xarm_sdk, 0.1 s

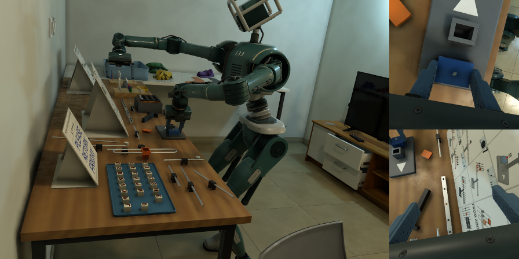R 605 -243 214, -2 64 -77, 100 3 1, 110. L 396 77 39, 1 -35 -94, -100 0 -1, 49. Base. Camera 798 1496 509, -32 -90 -30, -95 30 11
right.set_servo_cartesian([605.5, -242.5, 214.3, 179.5, -39.5, 92.2])
right.set_gripper_position(850)
left.set_servo_cartesian([395.8, 76.6, 39.4, -179.3, -20.5, -90.5])
left.set_gripper_position(375)
base.move(0.0, 0.0, 0.0)

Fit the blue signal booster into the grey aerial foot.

right.set_servo_cartesian([606.4, -242.7, 213.4, 179.6, -39.5, 92.2])
left.set_servo_cartesian([395.6, 74.4, 24.4, -179.7, -20.3, -90.2])
left.set_gripper_position(298)
